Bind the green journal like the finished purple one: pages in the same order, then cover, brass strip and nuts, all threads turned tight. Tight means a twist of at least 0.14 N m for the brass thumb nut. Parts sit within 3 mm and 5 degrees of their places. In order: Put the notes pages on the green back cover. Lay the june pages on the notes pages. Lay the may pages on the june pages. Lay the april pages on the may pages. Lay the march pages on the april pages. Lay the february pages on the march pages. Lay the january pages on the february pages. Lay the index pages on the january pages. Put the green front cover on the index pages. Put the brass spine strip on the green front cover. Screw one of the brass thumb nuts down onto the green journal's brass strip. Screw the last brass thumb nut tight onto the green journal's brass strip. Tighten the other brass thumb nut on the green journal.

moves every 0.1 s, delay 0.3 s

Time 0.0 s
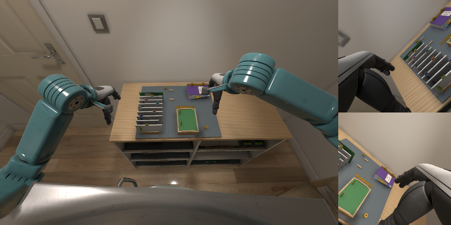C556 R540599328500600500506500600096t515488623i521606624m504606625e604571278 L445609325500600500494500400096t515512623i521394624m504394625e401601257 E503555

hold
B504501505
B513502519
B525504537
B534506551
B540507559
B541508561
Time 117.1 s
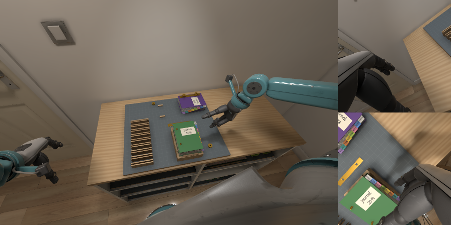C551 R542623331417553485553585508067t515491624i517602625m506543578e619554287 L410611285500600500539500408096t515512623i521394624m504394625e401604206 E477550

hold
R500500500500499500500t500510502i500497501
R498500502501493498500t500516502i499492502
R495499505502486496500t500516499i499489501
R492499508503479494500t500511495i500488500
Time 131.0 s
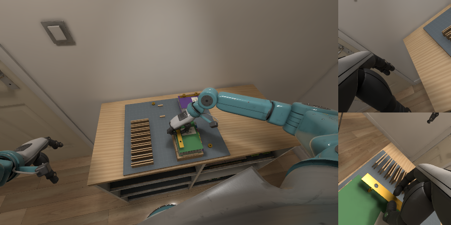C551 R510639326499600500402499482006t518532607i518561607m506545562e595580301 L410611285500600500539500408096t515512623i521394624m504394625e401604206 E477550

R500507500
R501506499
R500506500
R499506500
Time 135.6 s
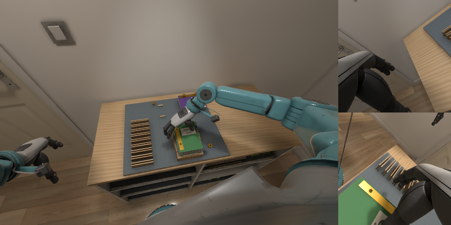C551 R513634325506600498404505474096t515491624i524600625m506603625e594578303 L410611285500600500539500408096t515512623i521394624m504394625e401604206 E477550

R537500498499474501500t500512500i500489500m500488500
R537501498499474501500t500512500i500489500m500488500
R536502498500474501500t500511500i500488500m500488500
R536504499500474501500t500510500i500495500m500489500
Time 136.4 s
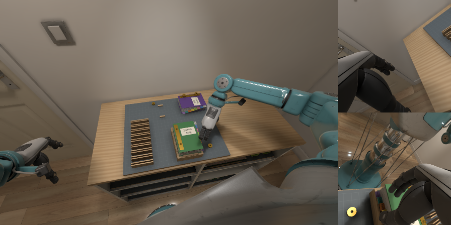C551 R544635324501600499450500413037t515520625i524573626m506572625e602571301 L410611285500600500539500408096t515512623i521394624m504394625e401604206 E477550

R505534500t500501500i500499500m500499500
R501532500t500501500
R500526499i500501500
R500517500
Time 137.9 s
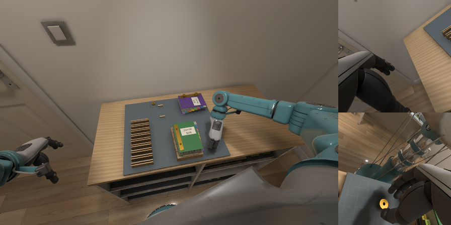C551 R551655324500600499466499406032t515523624i524570625m506570625e598578300 L410611285500600500539500408096t515512623i521394624m504394625e401604206 E477550

R499513499
R500507500
hold
R500500500
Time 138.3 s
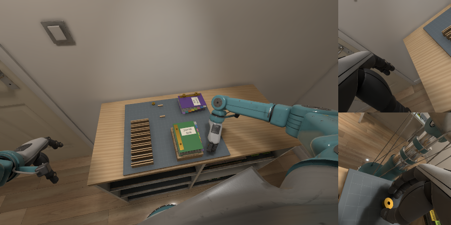C551 R551661322500600500466500406032t515523624i524570625m506570625e596581300 L410611285500600500539500408096t515512623i521394624m504394625e401604206 E477550

hold
Rt500503500i500498500m500497500
Rt500505500i500496500m500495500
Ri500496500m500495500
Rt500505500i500496500m500495500
Rt500504500i500496500m500495500
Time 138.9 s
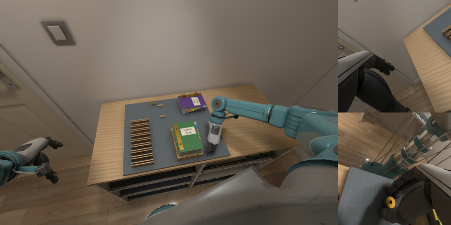C551 R551662322500600500466500406028t515526624i524569625m506568625e596582300 L410611285500600500539500408096t515512623i521394624m504394625e401604206 E477550

Rt500504500i500496500m500495500
Rt500504500i500496500m500495500
Rt499499500i500496500m500500499
Ri500495500m500500499
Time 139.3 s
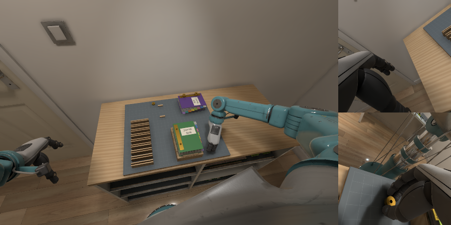C551 R551662322500600500466500406019t516530624i524564625m506563626e596582300 L410611285500600500539500408096t515512623i521394624m504394625e401604206 E477550

Rt500502499i499500500m500498499
Rt501509498i499499499m500495499
Rt501513497i499498499m500494499
hold
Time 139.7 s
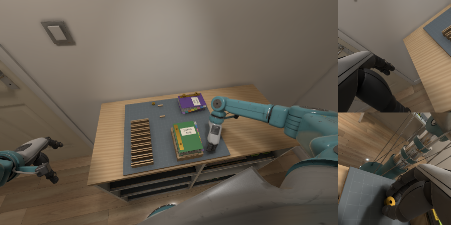C551 R551662322500600500466500406017t515529625i524560626m506561625e596582300 L410611285500600500539500408096t515512623i521394624m504394625e401604206 E477550

R500498500i500496499m500495498
R500495500m500494497
R500487501i499495498e505491503
R499477500500499500500
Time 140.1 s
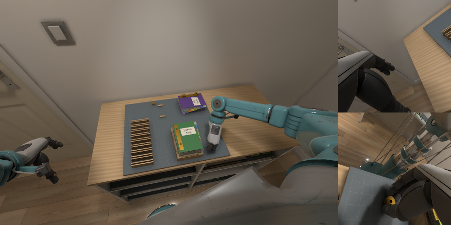C551 R551661322500600500466500406014t516532624i524562625m507561626e596581300 L410611285500600500539500408096t515512623i521394624m504394625e401604206 E477550

R496465500500495500500
R491458499500489500500
R483461497499478500500t501512497m499493498
R476468495499469500500t501513496i499495499m499493497
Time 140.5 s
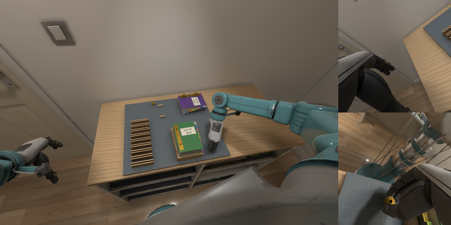C551 R550652322500600501469501405014t516532624i524561625m507560625e599577301 L410611285500600500539500408096t515512623i521394624m504394625e401604206 E477550

R473473495500464500500
R473476495500464500500t500513496e469494523
R472484495500464500500i499494498m500493497e467487526
R472492495500464500500e464485525
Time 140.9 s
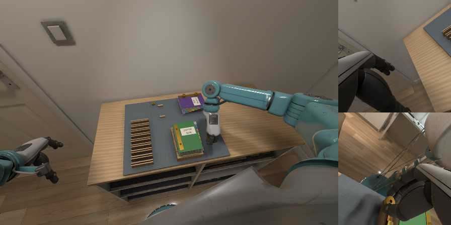C551 R543638321500600500503500400013t516532624i524561625m506560625e595575305 L410611285500600500539500408096t515512623i521394624m504394625e401604206 E477550

R473498495499464500500e462485522
R473499495500464499500e460482520
R473500495500464500500e458480518
R473500494500465500500e458478515
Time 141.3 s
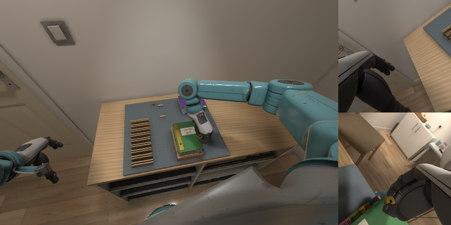C551 R531632319499600500555501416013t516532624i523561625m506560625e581571315 L410611285500600500539500408096t515512623i521394624m504394625e401604206 E477550

R474500494500466500500e458477511
R475501495500467500500e459477507
R480502496500473500500e467483504
R485502497500480500500e475490501
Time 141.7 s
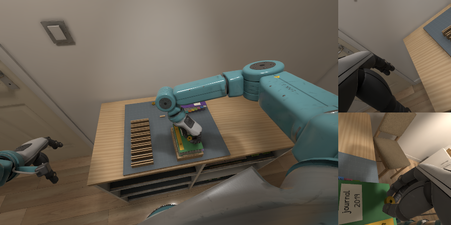C551 R520632317500600500590500456013t516532624i524561625m506560625e563563323 L410611285500600500539500408096t515512623i521394624m504394625e401604206 E477550

R492503499500489500500e486493500
R497503500t499512496e493494500
R500503500
R500502500
